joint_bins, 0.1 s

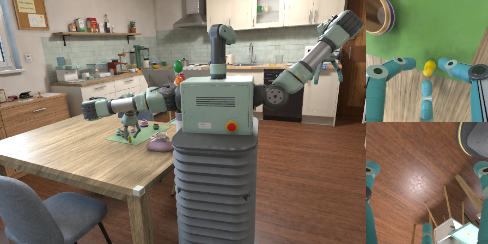R joints -16 137 11 85 -76 103 63, 425 -459 346, 0 0 -100, 0 100 0, 142, tips 0 -82 147, 71 41 147, -71 41 147. L joints 115 107 -120 120 -144 100 -77, 287 579 44, 15 20 -97, 47 -88 -11, 39, tips 0 28 147, 24 -14 147, -24 -14 147. Torso joints 268. Base. Camera -1021 -160 552, 92 28 -29, 28 -96 -5

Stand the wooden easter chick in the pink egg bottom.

128 128 128 128 128 128 128 255 128 128 128 128 128 128 128 128 128 128 128 128 128 128 128 128 71 128 128 128 128 128 128 128 128 128 128 128 128 128
